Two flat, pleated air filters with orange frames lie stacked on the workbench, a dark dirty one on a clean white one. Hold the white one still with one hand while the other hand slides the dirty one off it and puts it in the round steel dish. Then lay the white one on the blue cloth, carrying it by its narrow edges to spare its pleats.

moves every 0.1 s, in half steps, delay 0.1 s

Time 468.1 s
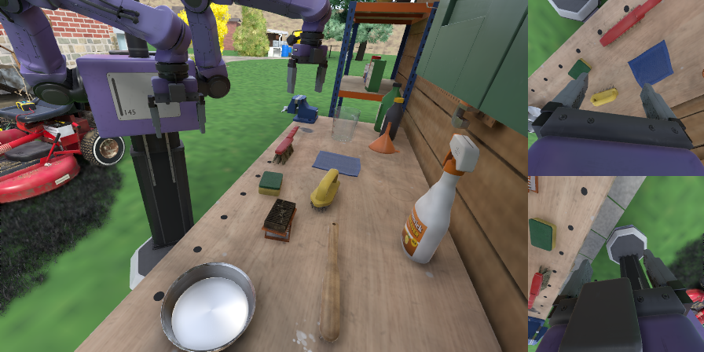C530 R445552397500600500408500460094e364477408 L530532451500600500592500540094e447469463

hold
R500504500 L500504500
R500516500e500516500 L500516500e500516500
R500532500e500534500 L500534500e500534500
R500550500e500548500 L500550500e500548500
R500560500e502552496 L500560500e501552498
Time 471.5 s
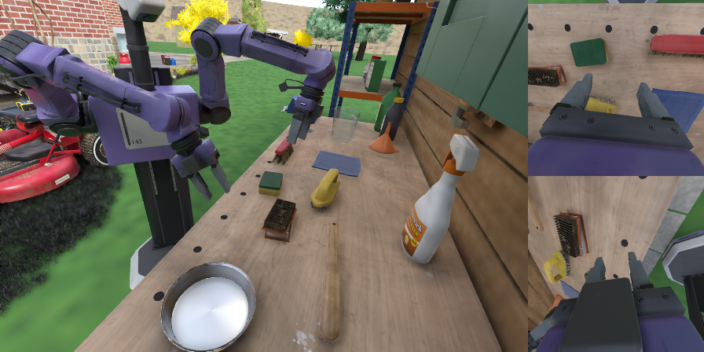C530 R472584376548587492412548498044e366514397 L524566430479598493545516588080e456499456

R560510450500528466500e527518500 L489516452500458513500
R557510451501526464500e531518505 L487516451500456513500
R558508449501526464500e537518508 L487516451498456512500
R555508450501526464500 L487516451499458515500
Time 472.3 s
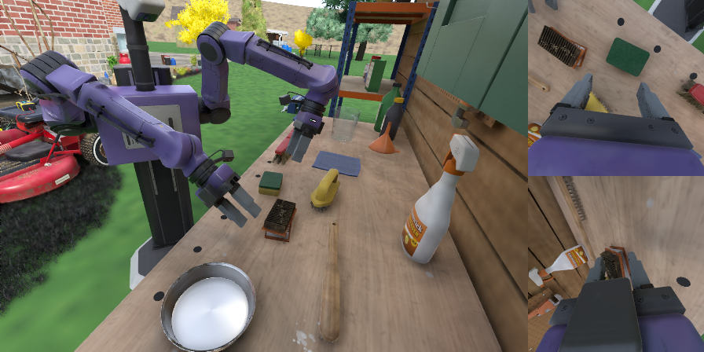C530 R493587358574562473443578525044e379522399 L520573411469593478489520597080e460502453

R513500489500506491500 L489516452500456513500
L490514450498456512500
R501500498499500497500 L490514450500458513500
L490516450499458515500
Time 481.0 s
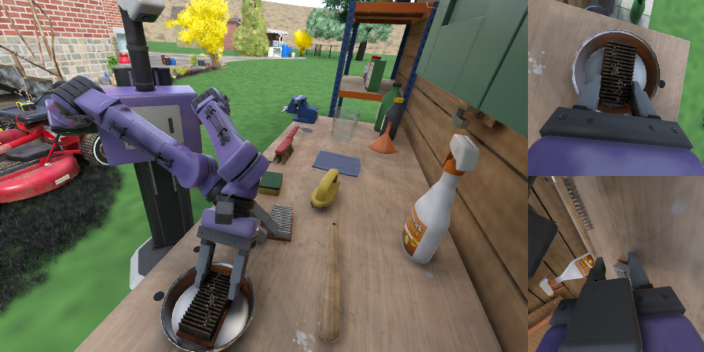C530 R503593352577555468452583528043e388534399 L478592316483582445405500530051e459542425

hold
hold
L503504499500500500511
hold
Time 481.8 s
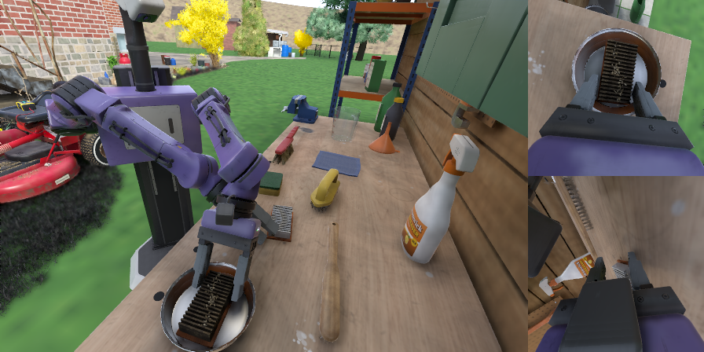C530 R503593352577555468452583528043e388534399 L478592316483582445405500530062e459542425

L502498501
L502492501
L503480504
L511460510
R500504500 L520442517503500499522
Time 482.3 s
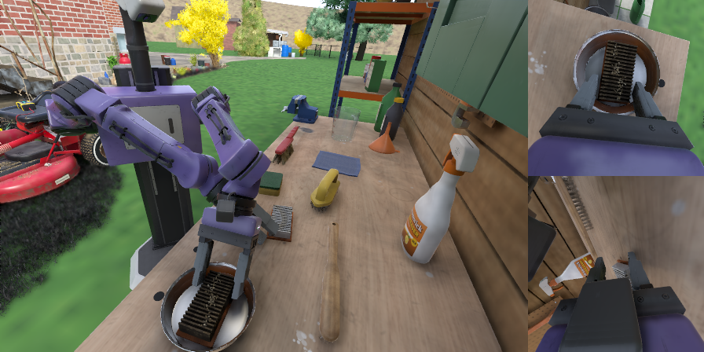C530 R503593352577555468452583528043e388534399 L479590317483582445405500530062e459541425

R497496501 L540426527503498499500
R493484501 L555420538504498500500e514460516
R478464502 L568418547504498500500e521458520
R461450509500500500540 L572424556505498498500e524458524
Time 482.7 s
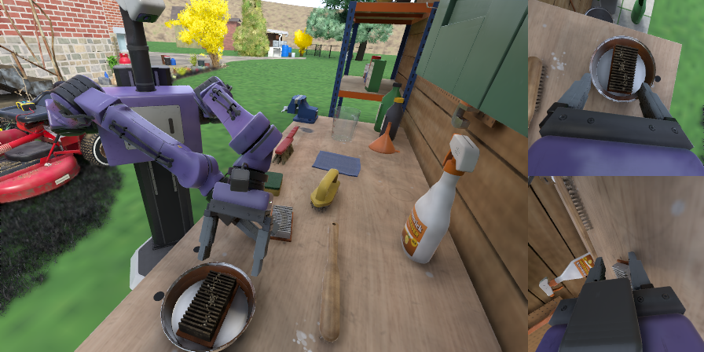C530 R502593352576556468452583528044e387533399 L485578321483582446404500529084e461534428

R439450522500500500540 L573440567505498498500e514448530
R418462536500500500540 L572460583508496497500
R398470544500500500515 L570480595508496497500
R386476542 L567494605510496498500
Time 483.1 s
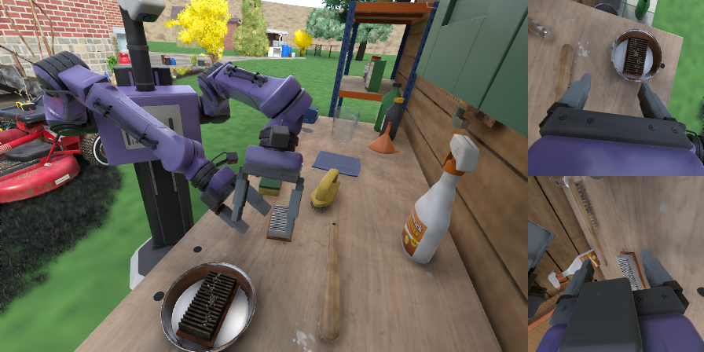C530 R490584356577555467452583528094e377514405 L500566335485585449404500527084e463521435

R379478525 L562506607511496497500
R377478502 L554518600513496498500
R380478478 L536544586513494496500e486466527
R383478460 L516570574513494496500e491470527
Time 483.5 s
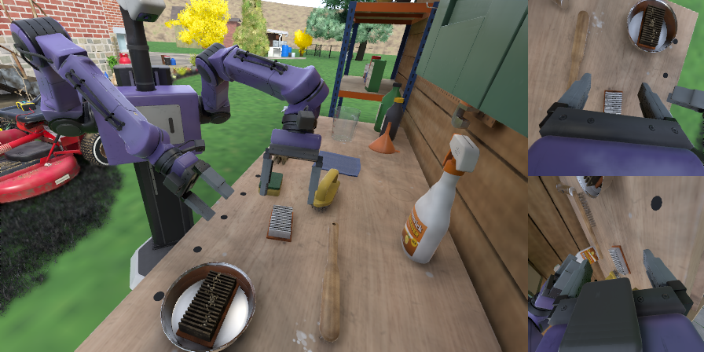C530 R471580360577555467452583528094e367504410 L510567352487587453403500525084e461514440

R396480439 L496590559513494496500e493476521
R410480422 L488594550513494496500e496484516
R425482405 L486580536513496498500e500492509
R436484401 L490558524e500498504
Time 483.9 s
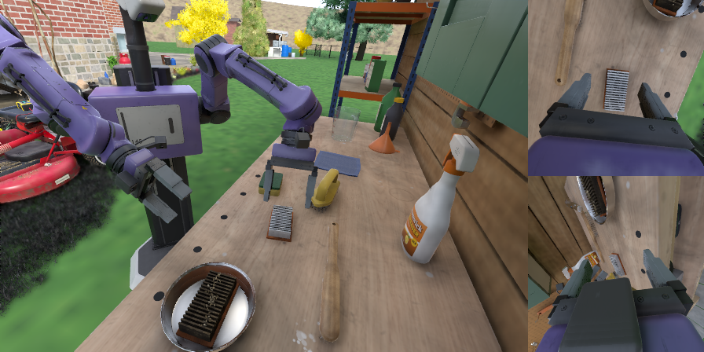C530 R452575350577555468452583528094e344504400 L511581364491591460402500521084e460509444

R449490417 L494530512504498500500e499500502
R464492443
R483494471
hold
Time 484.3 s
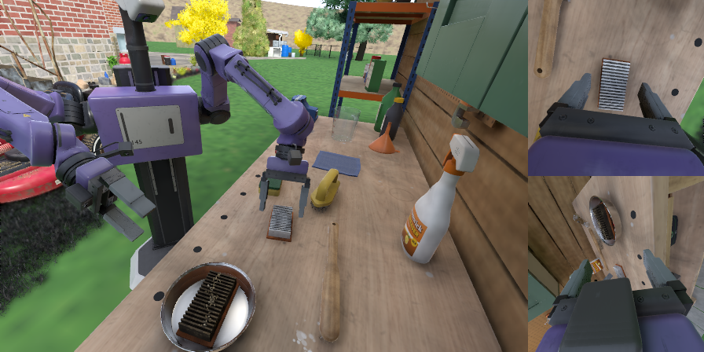C530 R442573335577556468452583528094e328518387 L510589367492593463402500520084e460509445

hold
R500500500
hold
hold
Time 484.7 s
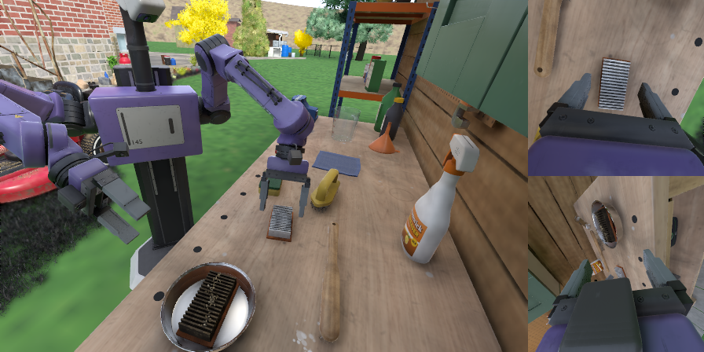C530 R442573333577556468452583528094e327519387 L510589367492593463402499520084e460509445

hold
L499498502
hold
R500500500 L497498501
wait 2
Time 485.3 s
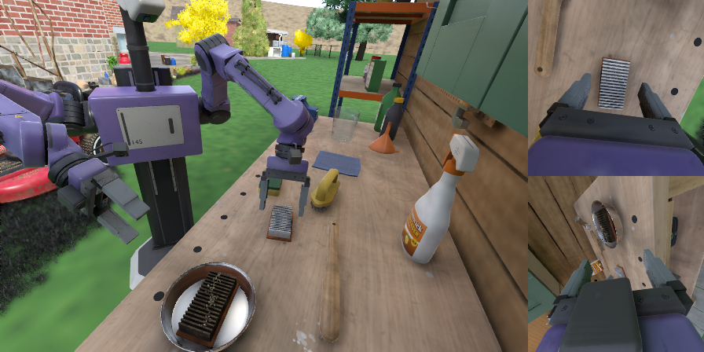C530 R442573333577556468452583528094e327519387 L509588368492593463402500520084e459509445

hold
L500506500500500500489
L501516498500498500500
L502530496500496500500
L501540494500494500500
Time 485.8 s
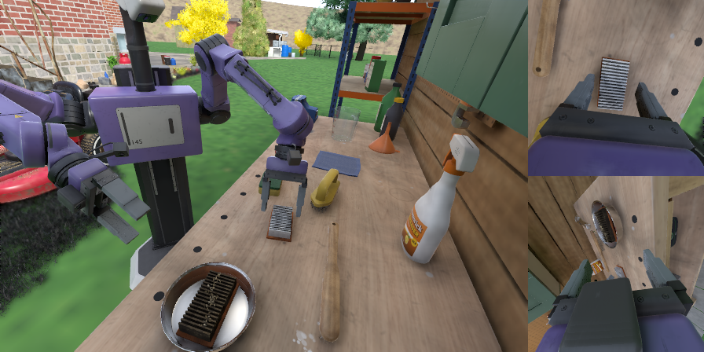C530 R442573333577556468452583528094e327519387 L509590367492593463402500519073e460509445

L501542494
L500538496500496500500
L502526496
L500516500
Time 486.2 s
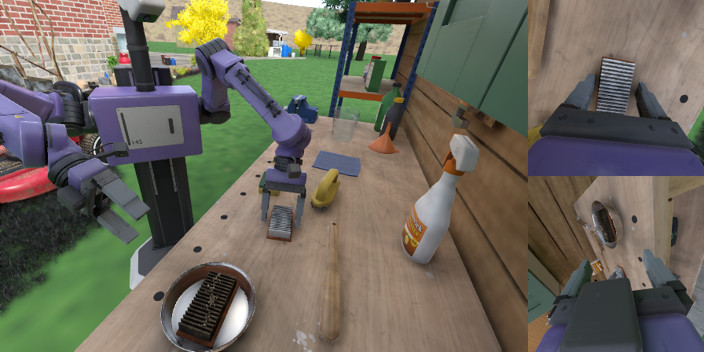C530 R442573333577556468452583528094e327519387 L510597366493593463401499517073e460511442

L500506500
hold
hold
L500500500501500498482
hold
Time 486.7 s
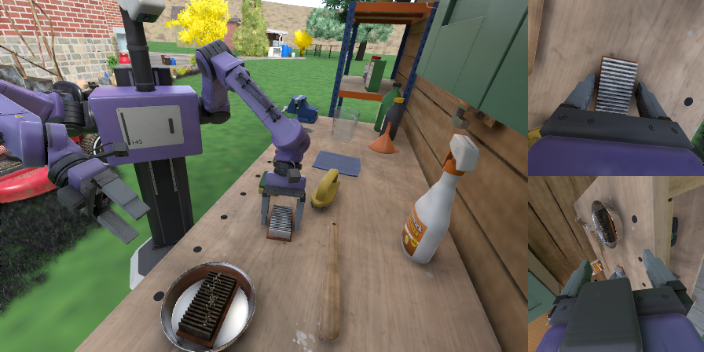C530 R442573333577556468452583528094e327519387 L510599366494593463401499516073e461512442

hold
hold
hold
hold
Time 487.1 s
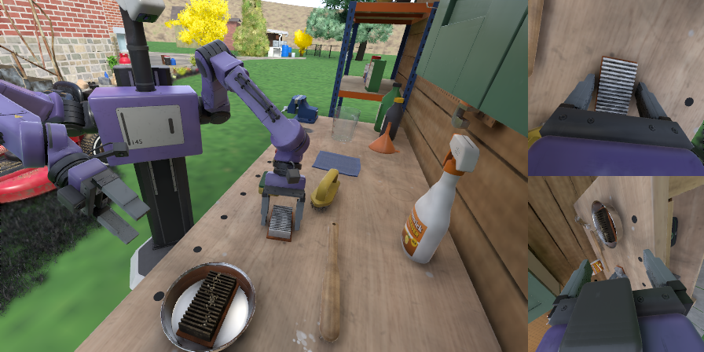C530 R442573333577556468452583528094e327519387 L510599366494593463401500516073e460512441

hold
hold
L500498500499500502495
L499492502
L499482506
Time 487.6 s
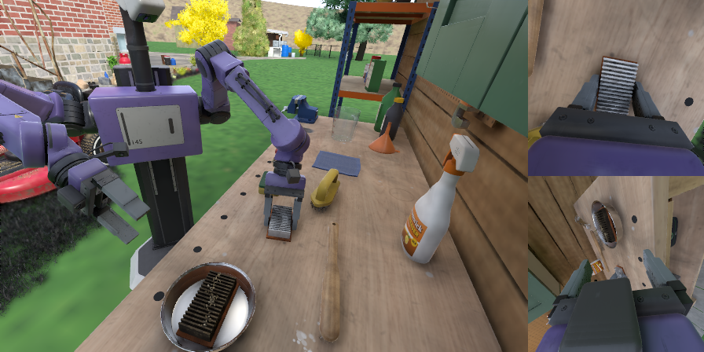C530 R442573333577556468452583528094e327519387 L510599366494593463401500516059e460512441

L500466522e498472526
L498452542e494458542
L496438568e486444558
L497434589
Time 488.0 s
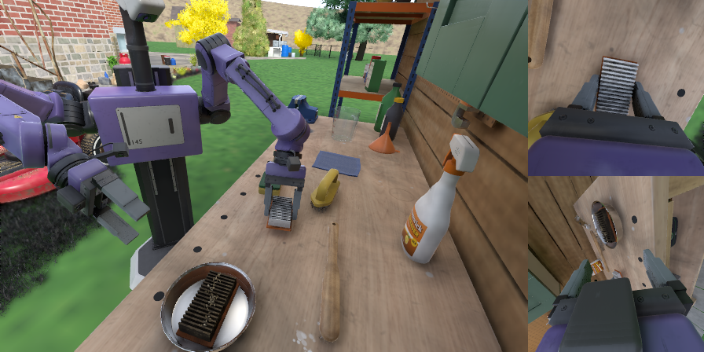C530 R442573333577556468452583528094e327519386 L509591373494593463401500516059e459505448

L504438601
L515448605
L532466607
L550480607e503478547
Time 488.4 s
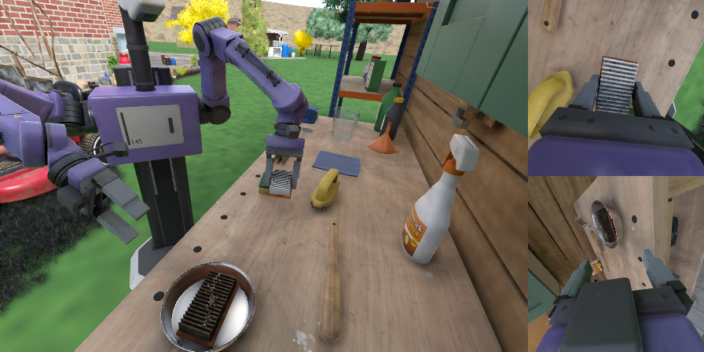C530 R441573333577556468452583528094e327519386 L511581389494592462401500516059e456498458

L561492608e515486537
L568498608
L570500608
L570502608e531494527
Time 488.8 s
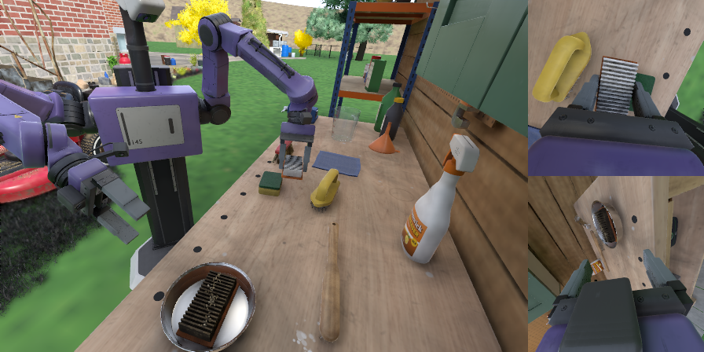C530 R442573333577556468452583528094e327519386 L522580409493593463401499516059e459494467

L570502608e522502505
L571502607e521508486
L574504601e533510488
L578506597501500498500e547516488
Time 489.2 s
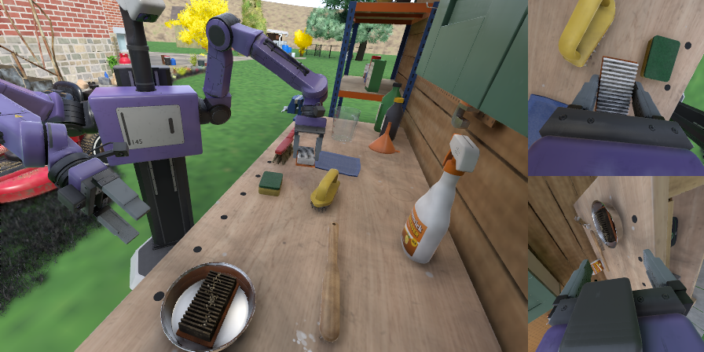C530 R442573333577556468452583528094e327519387 L534580428493592463401499516059e464494470

L587514588e564520497
L595520581e579526508
L600526572
L602528569
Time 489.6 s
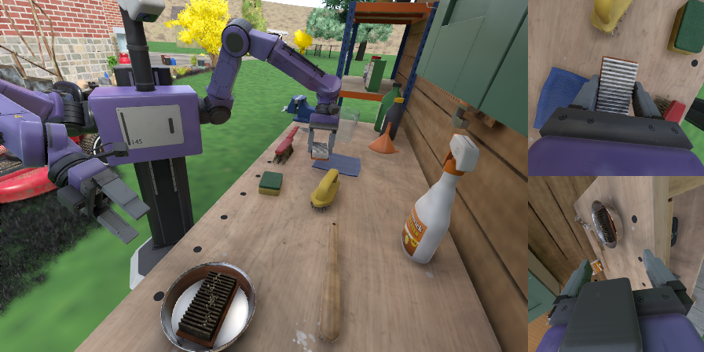C530 R442573333577556468452583528094e327519387 L550582444493593463401499516059e475497470

L600528563
L594526558
L574520545
L551514531
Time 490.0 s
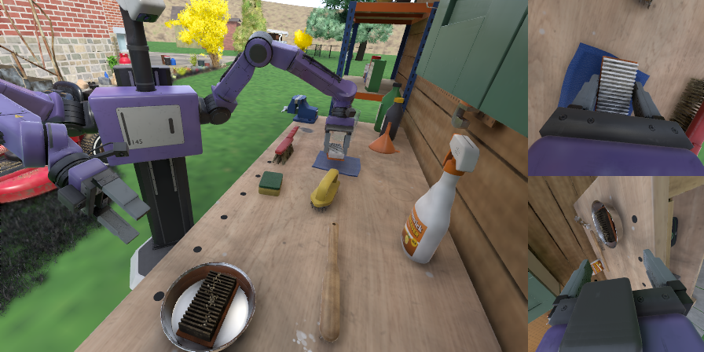C530 R442573333577556468452583528094e327519387 L568588456493593463401499516059e492504475

L527506517
hold
hold
hold
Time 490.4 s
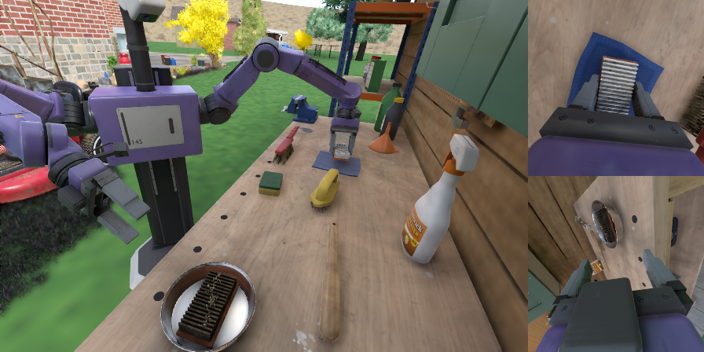C530 R442573333577556468452583528094e327519387 L573589459494593463401500516059e498508478

hold
L500508500
L500520500
L500536500e509512487
L500544500e512514486
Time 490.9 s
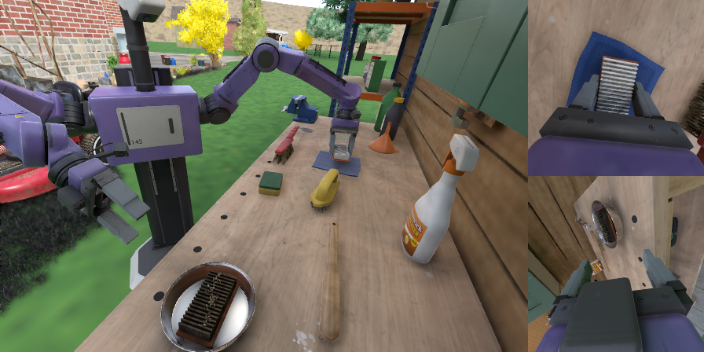C530 R442573333577556468452583528094e327519387 L573591459494593463401500516059e499509477

L500538500e509512491
L498524499
L498510499
hold
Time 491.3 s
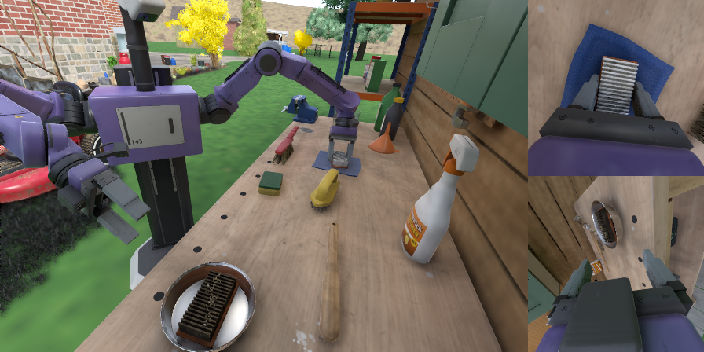C530 R442573333576556468452583528094e327519386 L573597459494593463401500516059e500511476

hold
hold
L500500500500500500510
hold
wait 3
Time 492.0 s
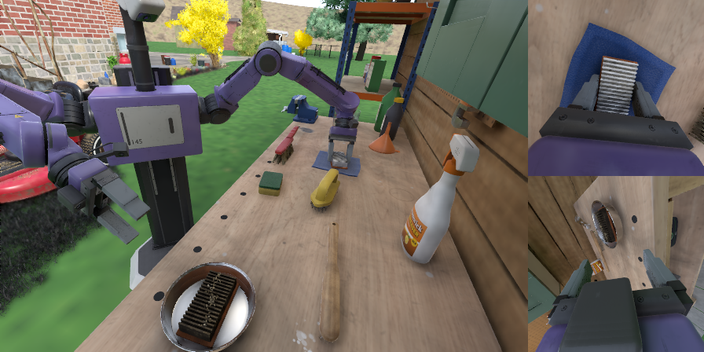C530 R442573333577556468452583528094e327519387 L573598459494593463401500516059e500511476

hold
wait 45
L500494500
L501488503500500500525
L502470505
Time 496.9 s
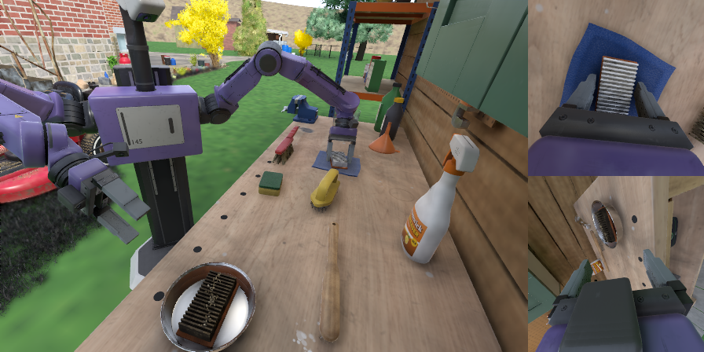C530 R442573333577556468452583528094e327519387 L573597459494593463401500516069e500511476

L502452510
L502430517
L503416524
L506410528
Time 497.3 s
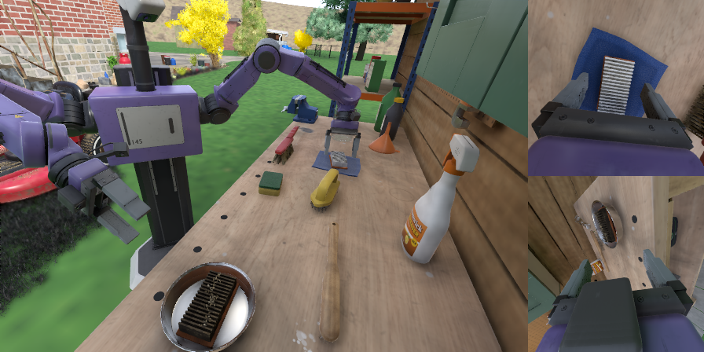C530 R442573333577556468452583528094e327519387 L573590460494593463401500516094e498508478

L508414529
L506434523
L504456518
L502478510
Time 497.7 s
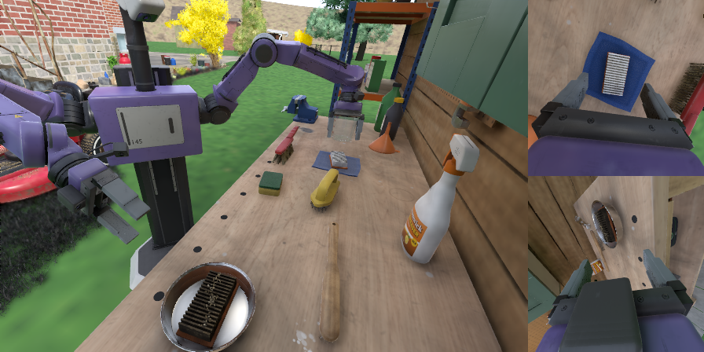C530 R442573333577556468452583528094e327519386 L575574465494593463401500516094e496505483

hold
hold
hold
hold
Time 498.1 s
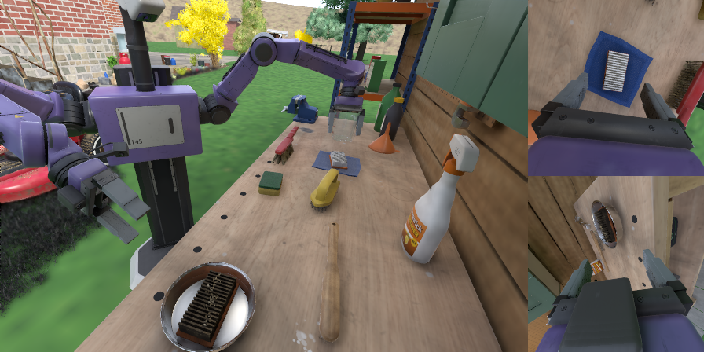C530 R442573333577556468452583528094e327519387 L575571467494593463401500516094e496505484

hold
hold
hold
hold
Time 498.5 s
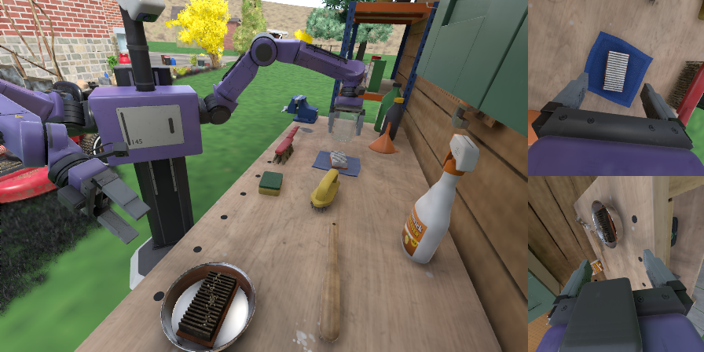C530 R442573333577556468452583528094e327519387 L575571467494593463401500516094e496505484

hold
hold
hold
hold
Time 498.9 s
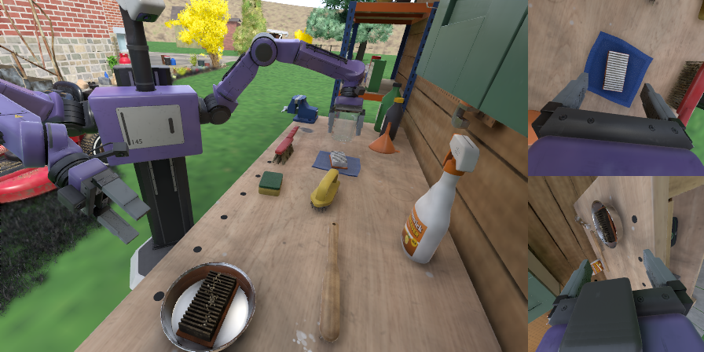C530 R442573333577556468452583528094e327519387 L575571466494593463401500516094e496505484

done
